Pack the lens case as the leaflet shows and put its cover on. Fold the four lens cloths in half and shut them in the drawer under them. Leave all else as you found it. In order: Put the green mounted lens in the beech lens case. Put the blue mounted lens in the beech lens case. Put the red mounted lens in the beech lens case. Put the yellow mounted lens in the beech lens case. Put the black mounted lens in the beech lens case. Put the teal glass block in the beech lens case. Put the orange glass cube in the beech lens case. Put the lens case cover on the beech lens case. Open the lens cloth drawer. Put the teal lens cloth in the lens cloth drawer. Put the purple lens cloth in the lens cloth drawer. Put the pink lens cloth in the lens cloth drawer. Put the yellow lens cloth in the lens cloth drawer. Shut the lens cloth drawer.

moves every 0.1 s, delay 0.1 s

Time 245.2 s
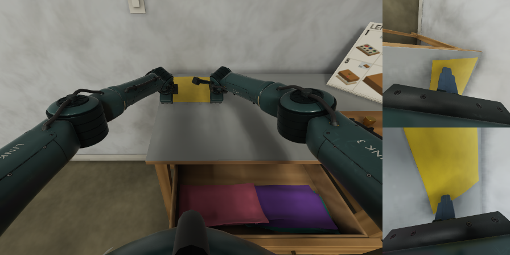C543 R529609417500572569499431572000e556553311 L478609416499573569500431573000e451556310 E500543

R499504499 L500503500
R500503499 L500503500
R500503500 L501503499
R500503500 L501503499
hold
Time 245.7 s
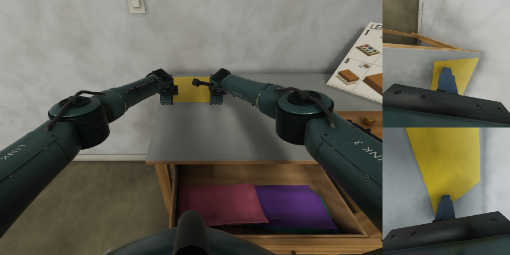C543 R529610417500572569499431572000e556554311 L478610416499572569500431572000e451557310 E500543

hold
R500502491 L500503491
R500502481 L500503481e463493500
R501502477 L499503476e463492500
R501502476 L499503476e470494498
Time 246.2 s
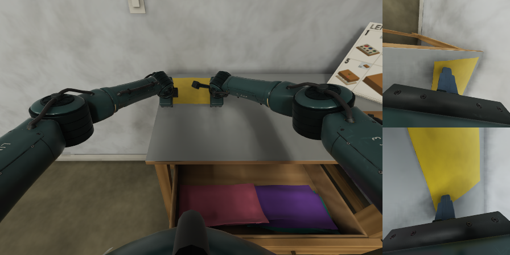C543 R528610412500572570499430572000e563551311 L478610411499572570500430572000e443556310 E500543

R501502476 L499503476e474495497
R501502477 L499503476
R501502477 L499503476
R501502477 L500503477
R501502477 L500503477
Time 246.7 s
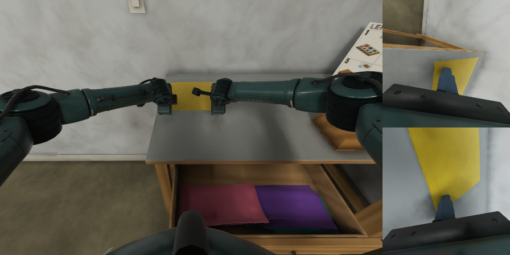C543 R528610399500572570499430572000e576545310 L478610399499572570500430572000e429553308 E500543

R501502477 L499503477
R501502477 L499503476
R501502477e512492496 L499503476
R501502477 L499503477
R500502477 L499503477
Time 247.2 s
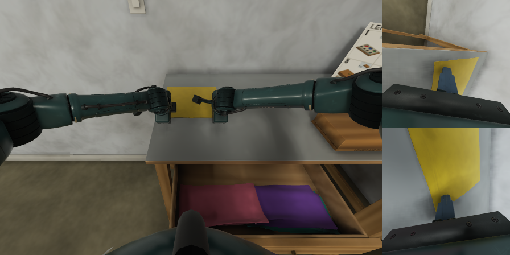C543 R529611387499572569499431572000e584542308 L479610387499572570500430572000e421552306 E500543

R501502477 L499503476
R501502477 L499503476e491497497
R501502477 L499503477
R501502477 L499503477
R501502477 L499503476
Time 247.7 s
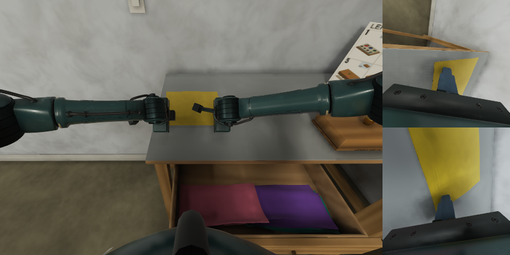C543 R529610375499572569499431572000e590540306 L479610375500572570500430572000e415551304 E500543

R501502477 L499503476
R501502477e507498497 L499503476
R501501477e506497497 L499503477
R501502477e506498497 L499503476
R501501478500500500500e506499497 L499503476
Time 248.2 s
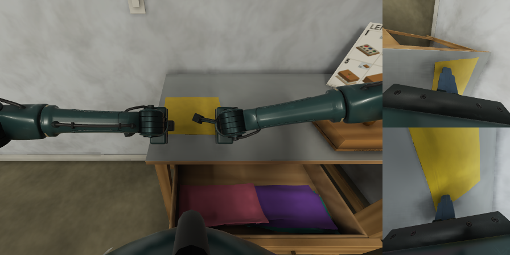C543 R529610363499572569499431572000e594539304 L479610363500572570500430572000e411551301 E500543

R500501477e504499498 L499503476
R501502477 L500503476
R501502478 L500503476
R501501477 L499502476
R500501477 L499502476
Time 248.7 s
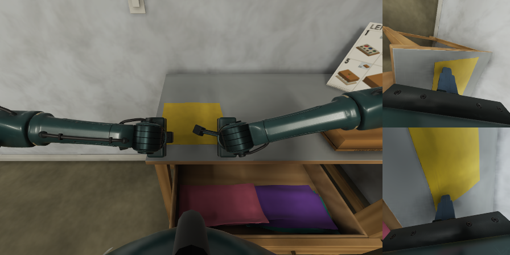C543 R529611351499572570499430572000e597540303 L479610351500572569500431572000e408553300 E500543

R500501479 L499502479
R501501487 L499502486
hold
hold
hold
R500497500499500500500 L500498499
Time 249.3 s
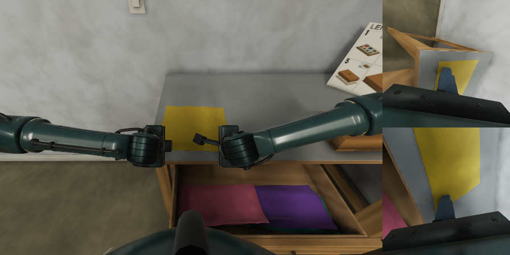C543 R529611344499572570499430572000e598540302 L479610344499572569500431572000e406554299 E500543

R500493501498500500500 L500494500498500500500
R500490502498500500500 L500491501498500500500e499491501
R500490502498500500500 L499490502498500500500e499489501
R500490501498500500500 L500491501498500500500
R500490502497500500510e499489499 L500491502497500500510
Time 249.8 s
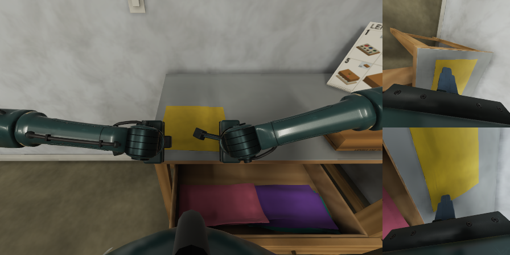C543 R529607344499574567499433574000e599537302 L479607344499574567500433574000e406550299 E500543

R500495508492500500509 L499495508492500500509
R500498515487500499517 L499498515487499500515
R500500517485500499500 L500499518485500500500
R500499517485500500516 L500499517485500500516
R500498517485500500500 L500499516485500500500
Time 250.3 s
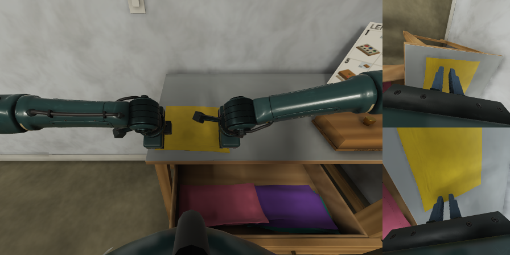C544 R529604350500585553499447585017e597532302 L479604349499585553499447585017e407546300 E500543

R500498517484500500509 L500499517484500500509
R500499516484500500500 L500498517484500500500
R500498516485500500509 L500497516485500500509
R500498516485500500500 L500498516485500500500
R500497516484500500509 L500498517485500500509
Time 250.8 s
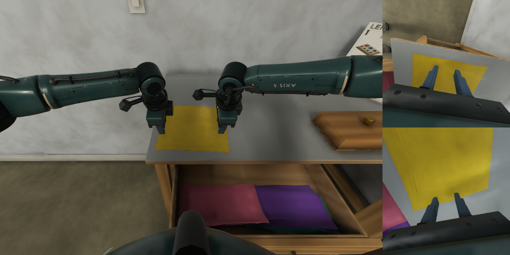C543 R529603359500597526499474597043e590533305 L479603358500597525499475597043e415544304 E500543

R500498516484500500500 L500498517485500501500
R500497516486500500500 L500497515486500500500
R500498509492500500500 L500498509492500500500
R500499503
hold
